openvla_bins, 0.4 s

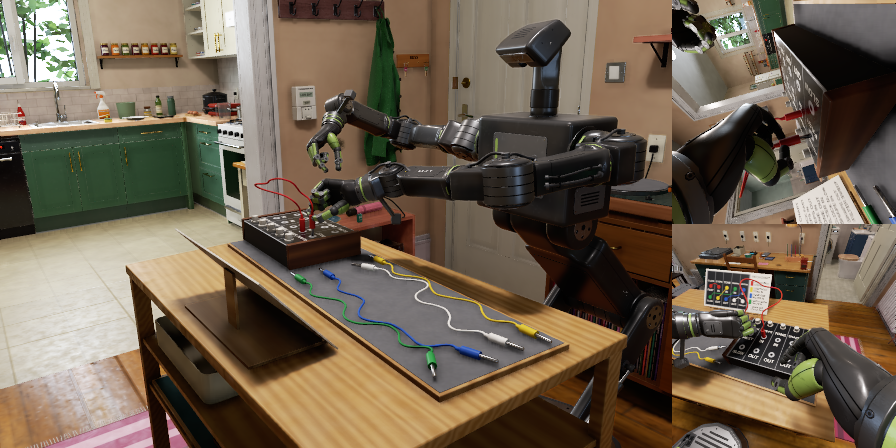R -13 -154 1493, 32 91 -27, -87 17 -47, 13, tips 15 27 125, 15 66 125, 6 44 74, -10 40 66, -22 39 59. L -64 -13 1294, -81 54 -22, 43 30 -85, 1, tips 17 -36 106, 18 -59 108, 7 -45 63, -10 -43 56, -22 -42 51. Base. Camera 450, -3 -96 -27

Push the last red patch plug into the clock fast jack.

128 128 128 128 128 128 34 128 128 128 128 128 128 128 128 128 128 128 128 128 128 128 128 130 128 128 128 128 0 128 128 128 128 128 128 128 128 128 128 128 128 128 128 128 128 128 128
